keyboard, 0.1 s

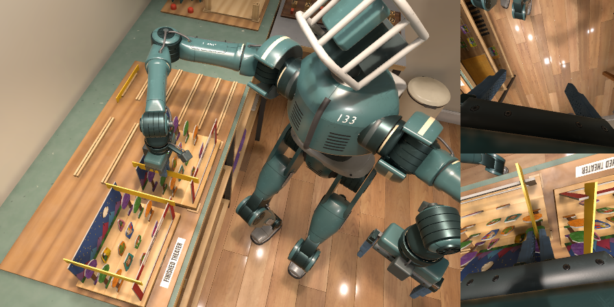R -161 884 568, 0 100 0, -26 0 -96, 10. L 349 718 228, 0 100 0, 74 0 -68, 110. Base. Camera 1046, 3 81 58, 100 -4 0

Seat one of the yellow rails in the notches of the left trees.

R> z16
